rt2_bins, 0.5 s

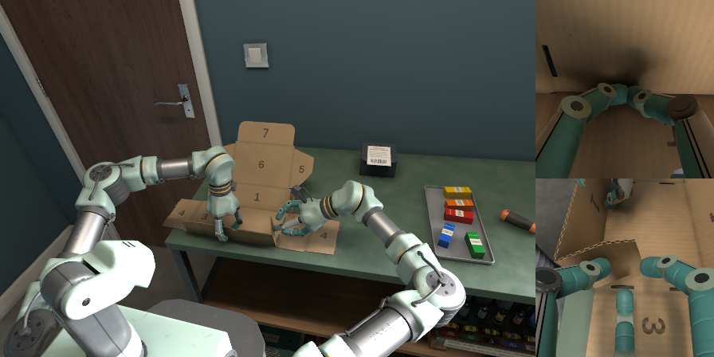R 529 -99 876, -3 84 -54, 88 -24 -42, 31, tips 0 -23 146, 21 12 146, -20 11 147. L 495 64 839, -16 -1 -99, 52 -85 -7, 2, tips 0 8 146, 6 0 147, -11 -7 146. Base. Camera -129 -316 1580, 74 27 -61, 28 -96 -9

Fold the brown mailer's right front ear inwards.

0 133 153 122 72 126 152 186 128 126 129 125 126 128 128 128 128 128 128 128 128 128 128 255 128 128 128 128 128 128 128 128 128 128 128 128
